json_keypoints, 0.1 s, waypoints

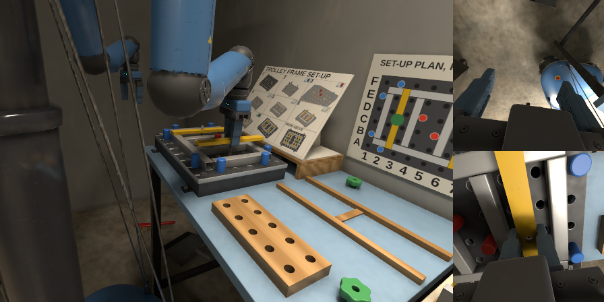R 350 -141 111, 0 0 -100, -41 -91 0, 25. L 434 464 131, 0 0 -100, 0 -100 0, 94. Base. Camera -244 -519 331, 78 52 -34, 58 -81 9
{"right": {"points": [349.9, -140.5, 230.7, 359.3, -120.1, 110.7, 340.9, -161.0, 110.7]}, "left": {"points": [433.6, 464.3, 251.5, 433.5, 407.3, 131.5, 433.5, 521.3, 131.5]}, "base": [0.0, 0.0, 0.000]}

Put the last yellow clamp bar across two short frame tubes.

{"right": {"points": [349.1, -140.3, 221.1, 356.6, -125.1, 101.1, 342.6, -156.0, 101.1]}, "left": {"points": [433.2, 464.3, 251.6, 433.1, 407.3, 131.6, 433.1, 521.3, 131.6]}, "base": [0.1, 0.4, 0.000]}
